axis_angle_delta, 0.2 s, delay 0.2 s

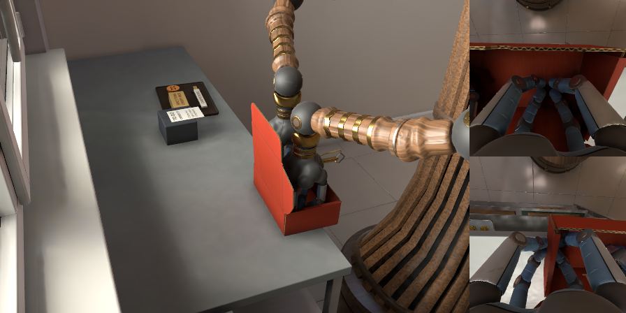R 547 -97 824, 0 6 -100, 65 75 5, 11, tips 0 -10 174, 20 5 170, 2 20 170, -13 -1 169. L 579 67 811, 1 0 -100, -70 71 0, 15, tips 0 17 179, 18 -2 179, 1 -18 179, -18 1 179. Base. Camera 1089 983 1675, -28 -78 -56, -94 33 0

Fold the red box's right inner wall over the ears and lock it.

right position: 0.1 0.2 0.2; rotation: 0.87 -0.22 0.43 0.3; gripper: 0.0; thumb: 0.0 0.4 -0.3; index: 0.0 -0.2 0.0; middle: -0.1 -0.1 0.0; ring: 0.2 0.0 -0.2
left position: -0.2 0.0 -0.9; rotation: -0.55 0.66 0.52 0.3; gripper: 2.2; thumb: 0.0 0.3 0.2; index: -0.1 0.1 0.0; middle: -0.2 -0.4 0.2; ring: -0.4 0.0 0.2
base: 0.0 0.0 0.0
